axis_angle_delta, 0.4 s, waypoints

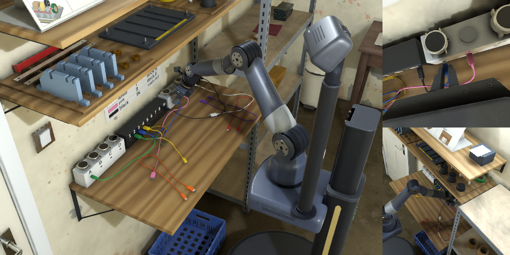R 674 -180 971, 46 0 -89, -2 -100 0, 12. Base. Camera -216 1256 2085, 39 -69 -60, -88 -48 -1

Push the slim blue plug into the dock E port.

position: 1.3 0.0 0.0; rotation: -0.45 -0.87 0.19 0.1; gripper: 0.0
base: 0.0 0.0 0.0
